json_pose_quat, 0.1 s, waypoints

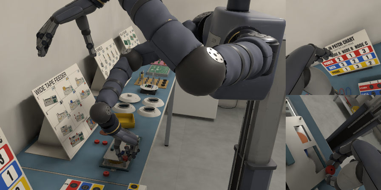R 382 -6 51, 0 -1 -100, -96 -27 0, 17, tips 14 30 124, 24 62 125, 7 61 126, -9 40 66, -21 39 59. L 560 254 503, 0 0 -100, -100 0 0, 96, tips 15 12 123, 21 -106 124, 4 -106 125, -13 -107 122, -28 -104 102. Base. Camera 475 1068 699, -12 -93 -35, -99 10 7
{"right": {"position": [0.382, -0.006, 0.051], "rotation": [0.002, 0.797, -0.603, 0.003], "gripper": 0.017, "thumb": [0.014, 0.030, 0.124], "index": [0.024, 0.062, 0.125], "middle": [0.007, 0.061, 0.126], "ring": [-0.009, 0.040, 0.066], "little": [-0.021, 0.039, 0.059]}, "left": {"position": [0.560, 0.254, 0.503], "rotation": [0.000, 0.707, -0.707, 0.000], "gripper": 0.096, "thumb": [0.015, 0.012, 0.123], "index": [0.021, -0.106, 0.124], "middle": [0.004, -0.106, 0.125], "ring": [-0.013, -0.107, 0.122], "little": [-0.028, -0.104, 0.102]}, "base": [0.000, 0.000, 0.000]}

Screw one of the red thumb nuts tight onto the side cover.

{"right": {"position": [0.383, -0.007, 0.050], "rotation": [-0.002, 0.645, -0.765, 0.002], "gripper": 0.000, "thumb": [0.017, 0.051, 0.117], "index": [0.023, 0.053, 0.122], "middle": [0.006, 0.052, 0.121], "ring": [-0.009, 0.040, 0.063], "little": [-0.020, 0.039, 0.056]}, "base": [0.000, 0.000, -0.001]}
